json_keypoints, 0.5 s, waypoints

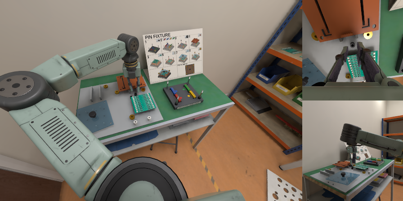R 733 -16 66, 0 0 -100, -9 -100 1, 25. Base. Camera 233 -15 503, 66 -13 -74, -19 -98 0
{"arm": {"points": [733.7, -15.9, 186.5, 735.2, 5.8, 66.3, 731.3, -38.8, 66.6]}, "base": [0.0, 0.0, 0.000]}

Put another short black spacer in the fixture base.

{"arm": {"points": [733.3, -16.2, 147.1, 734.8, 5.7, 27.0, 731.2, -39.0, 27.2]}}
